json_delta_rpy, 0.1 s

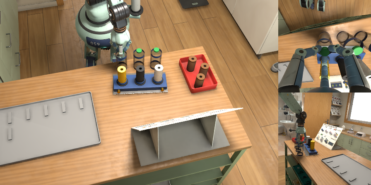R 287 177 133, 0 0 -100, 35 94 0, 23, tips 0 -18 147, 17 10 147, -18 10 147. Base. Camera 1308 360 1276, -56 -5 -83, -10 99 1

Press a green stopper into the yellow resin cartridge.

{"arm": {"position": {"x": -0.1, "y": 0.0, "z": 1.7}, "grip": 0.06}}
